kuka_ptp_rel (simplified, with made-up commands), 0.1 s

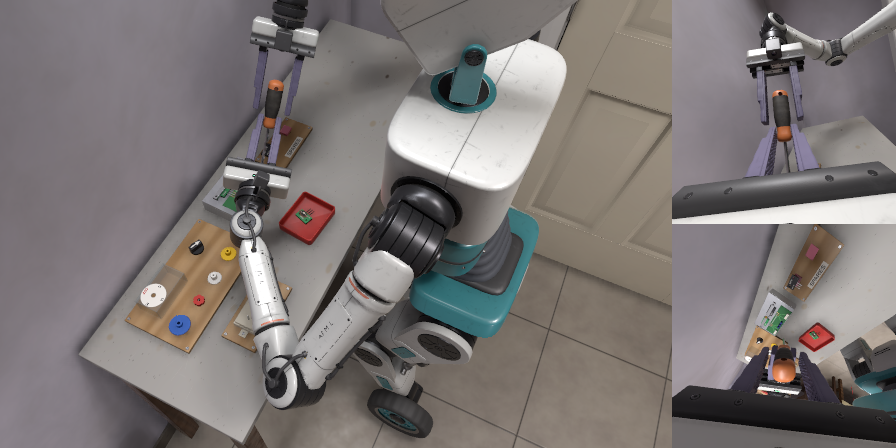R joints 84 35 -70 99 104 -78 128, 456 -17 1019, -3 55 -83, -91 -36 -20, 55. L joints 18 45 -39 115 -52 24 -91, 452 9 992, 37 -93 5, -91 -37 -20, 26. Torso joints 347. Base. Camera -59 656 1887, 25 -47 -85, -88 -47 -1

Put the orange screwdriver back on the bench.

R: GRIP(56.5)
L: GRIP(0.1)
